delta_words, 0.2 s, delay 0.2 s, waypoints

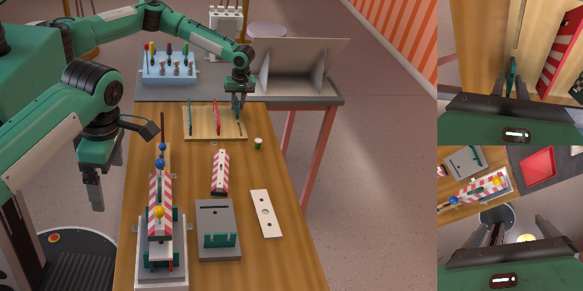R -172 532 525, 0 100 0, -8 0 -100, 110. L 128 839 1267, -1 100 0, -100 -1 -10, 24. Base. Camera 890, 4 63 77, 100 -7 0

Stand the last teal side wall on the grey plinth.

R up 1 tipaway 0 L down 1 away 1 cw 1 B500500500
